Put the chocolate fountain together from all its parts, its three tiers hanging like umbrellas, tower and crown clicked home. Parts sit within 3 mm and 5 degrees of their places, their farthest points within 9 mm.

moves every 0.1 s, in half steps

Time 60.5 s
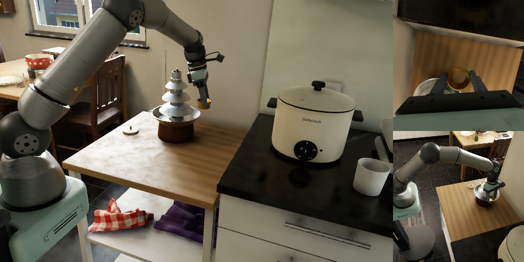C525 R511595526526597497488500401055e454514451

R460392540
R457394543
R456400547
R445420557
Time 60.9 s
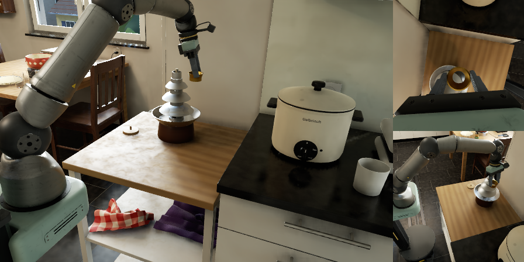C525 R502572535526597497488500401055e447512456

R435446565
R435476567
R440498562
R457508543
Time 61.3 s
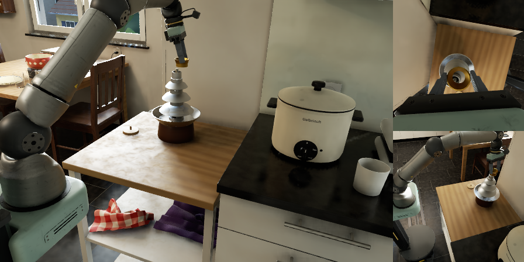C525 R488565549526597497488500401055e442516466

R473508526
R489504512
hold
hold
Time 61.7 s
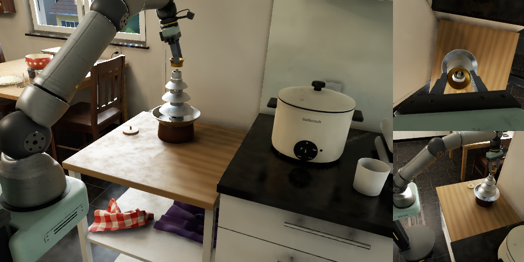C525 R484566553526597497488500401055e441518469

hold
hold
R500510500
R498520500
R498526500
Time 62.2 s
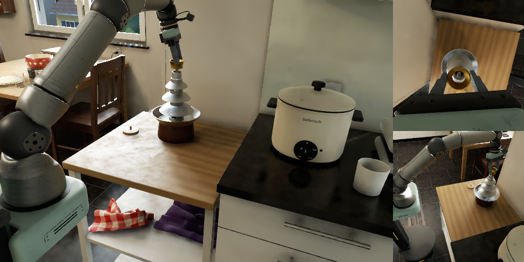C525 R484568553526597497488500401055e441518468

R500524500
R500522500
R500520500
R500516500
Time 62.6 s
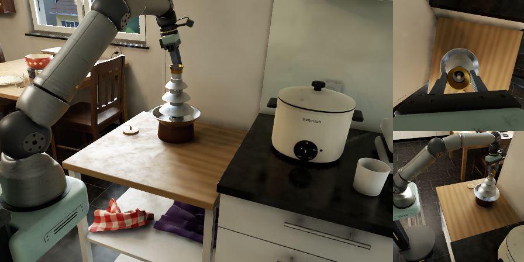C525 R484573553526597497488500401055e442518468

R502512500
R500508500
hold
hold
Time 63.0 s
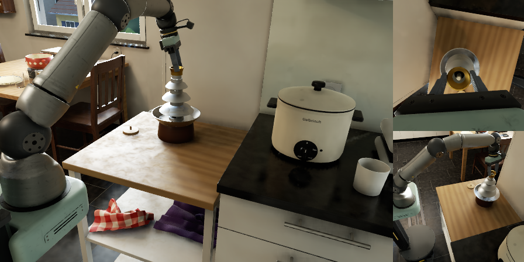C525 R484574553526597498488501401055e442518468

R500510500498500501500
R500516500
R500522500496500501500
R500526500e498506508
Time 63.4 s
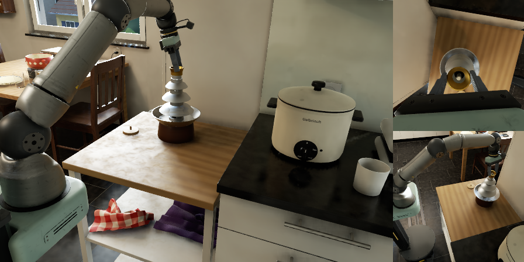C525 R484574553526597497488500401055e442518468

Re498504508
R500526500
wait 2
R500520500
R500512500500500502500
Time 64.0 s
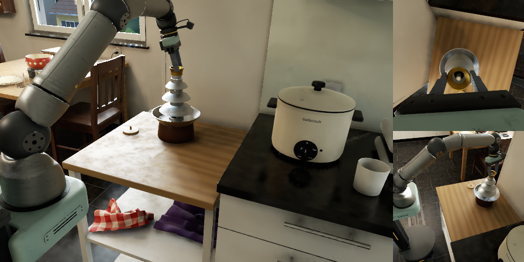C525 R484575553526596497488500401055e442518469

R500506500
R500502500500500500512
R500500500
hold
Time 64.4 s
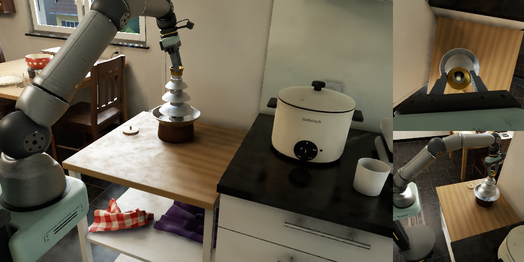C525 R484575553526596497488500401055e442518468

hold
hold
hold
R500498502
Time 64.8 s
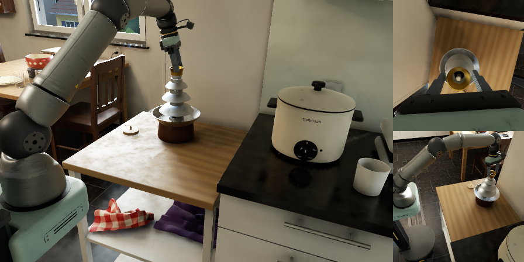C525 R484575553526597497488500401067e442518468

R500492500
R500486500
R502484500
R502486500
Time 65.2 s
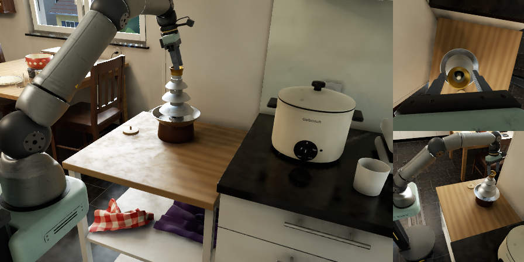C525 R484572553526597497488500401067e442518468

R500492500
R500496500
hold
R500500500500500500478
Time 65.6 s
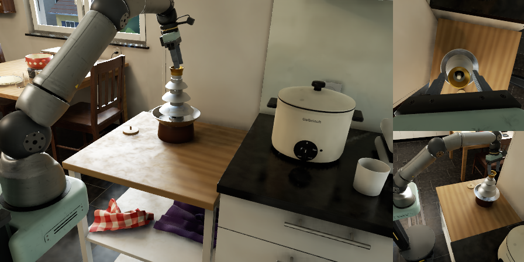C525 R484571553526597497488500401067e441518468

hold
hold
hold
R500502500
R500508500
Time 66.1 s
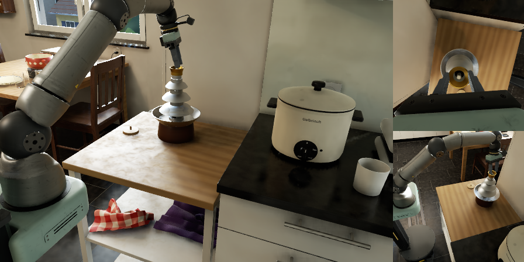C525 R484571553526597497488500401045e441518468

R500516500498500501500
R500522498
R500532500497500503500
R500540498495500503500
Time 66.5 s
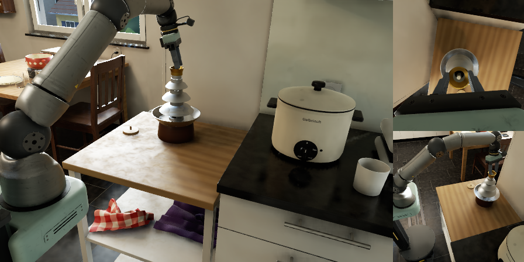C525 R484572553525597497488500401045e442518469

R500546500493498502500
R500546498
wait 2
R500534498495500503500
R500522500
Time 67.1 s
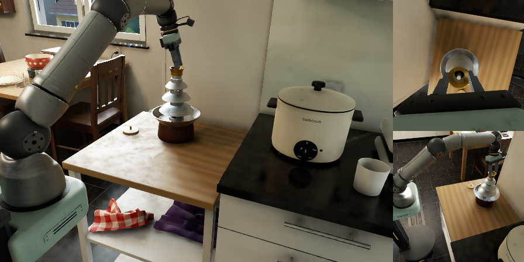C525 R484572553526597497488500401045e442518469

R500508500498500501500
R500496500500500500523
R500494500
hold
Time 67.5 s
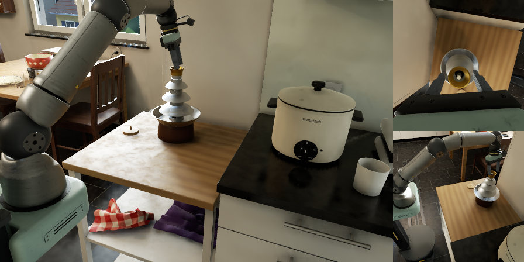C525 R484571553525597497488500401068e442518468

hold
hold
R500506500
R502510500
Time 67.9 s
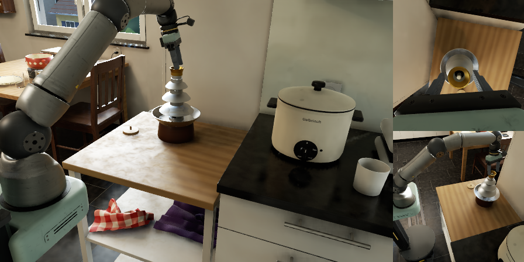C525 R484572553525597497488500401068e442518468

R502512500
R500512498
hold
R500502500
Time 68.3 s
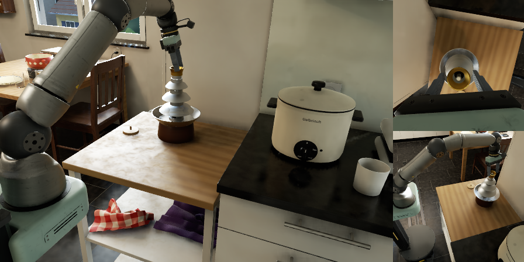C525 R484574552525597497488500401068e442518468

hold
R500502500500500498474
hold
R500500500
hold
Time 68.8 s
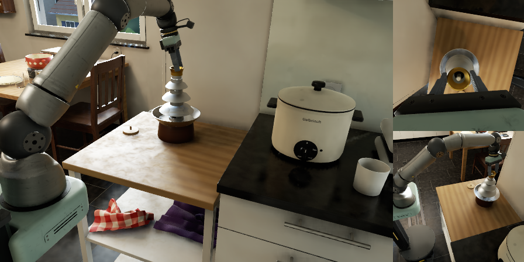C525 R484574552526596497488500401055e442518468

hold
R500498500
R500496500
hold
hold
R500498500
R500500500500500500529
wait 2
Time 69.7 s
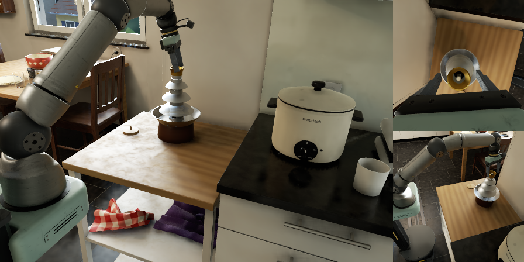C525 R484574552526596497488500401084e442518468

hold
hold
hold
R498488501
R494474501
